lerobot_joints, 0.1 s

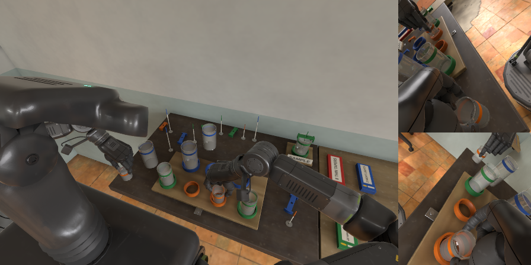R joints 83 54 -81 128 97 -59 -20, 327 -90 66, 0 0 -100, 0 100 0, 26, tips 14 19 124, 15 74 125, 6 45 63, -10 43 56, -22 42 51. L joints 52 89 -53 127 118 -65 -61, 292 277 54, 0 0 -100, 0 100 0, 24, tips 15 -20 125, 15 -73 126, 6 -44 74, -10 -40 66, -21 -39 59. Torso joints 253. Base. Camera -5 -198 652, 66 32 -68, 39 -92 -6
{"right_j1.pos": 82.5, "right_j2.pos": 54.5, "right_j3.pos": -80.5, "right_j4.pos": 128.1, "right_j5.pos": 96.6, "right_j6.pos": -58.6, "right_j7.pos": -20.2, "right_grip.pos": 27, "right_thumb_x.pos": 13.8, "right_thumb_y.pos": 18.6, "right_thumb_z.pos": 124.2, "right_index_x.pos": 14.8, "right_index_y.pos": 74.0, "right_index_z.pos": 125.2, "right_middle_x.pos": 6.5, "right_middle_y.pos": 44.7, "right_middle_z.pos": 62.5, "right_ring_x.pos": -10.0, "right_ring_y.pos": 43.1, "right_ring_z.pos": 56.0, "right_little_x.pos": -21.9, "right_little_y.pos": 42.1, "right_little_z.pos": 51.1, "left_j1.pos": 51.7, "left_j2.pos": 88.7, "left_j3.pos": -53.3, "left_j4.pos": 126.7, "left_j5.pos": 117.6, "left_j6.pos": -64.8, "left_j7.pos": -60.8, "left_grip.pos": 25, "left_thumb_x.pos": 15.2, "left_thumb_y.pos": -20.0, "left_thumb_z.pos": 124.8, "left_index_x.pos": 14.9, "left_index_y.pos": -73.4, "left_index_z.pos": 125.7, "left_middle_x.pos": 6.5, "left_middle_y.pos": -43.8, "left_middle_z.pos": 74.4, "left_ring_x.pos": -9.8, "left_ring_y.pos": -40.3, "left_ring_z.pos": 66.2, "left_little_x.pos": -20.9, "left_little_y.pos": -39.4, "left_little_z.pos": 59.1, "t1.pos": 253.0, "forward.pos": 0.0, "left.pos": 0.0, "turn_left.pos": 0.0}

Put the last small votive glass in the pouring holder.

{"right_j1.pos": 84.8, "right_j2.pos": 54.1, "right_j3.pos": -78.8, "right_j4.pos": 128.1, "right_j5.pos": 98.6, "right_j6.pos": -60.4, "right_j7.pos": -18.0, "right_grip.pos": 39, "right_thumb_x.pos": 14.8, "right_thumb_y.pos": 8.6, "right_thumb_z.pos": 124.2, "right_index_x.pos": 14.8, "right_index_y.pos": 84.0, "right_index_z.pos": 125.2, "right_middle_x.pos": 6.5, "right_middle_y.pos": 43.7, "right_middle_z.pos": 68.5, "right_ring_x.pos": -10.0, "right_ring_y.pos": 43.1, "right_ring_z.pos": 58.9, "right_little_x.pos": -21.9, "right_little_y.pos": 42.1, "right_little_z.pos": 54.0, "left_j1.pos": 51.7, "left_j2.pos": 88.7, "left_j3.pos": -53.3, "left_j4.pos": 126.7, "left_j5.pos": 117.6, "left_j6.pos": -64.8, "left_j7.pos": -60.9, "left_grip.pos": 8, "left_thumb_x.pos": 15.2, "left_thumb_y.pos": -29.0, "left_thumb_z.pos": 122.8, "left_index_x.pos": 15.9, "left_index_y.pos": -64.4, "left_index_z.pos": 123.7, "left_middle_x.pos": 6.5, "left_middle_y.pos": -43.8, "left_middle_z.pos": 72.4, "left_ring_x.pos": -9.8, "left_ring_y.pos": -40.3, "left_ring_z.pos": 64.2, "left_little_x.pos": -20.6, "left_little_y.pos": -39.4, "left_little_z.pos": 58.7, "t1.pos": 253.1, "forward.pos": -0.1, "left.pos": 0.1, "turn_left.pos": 0.0}
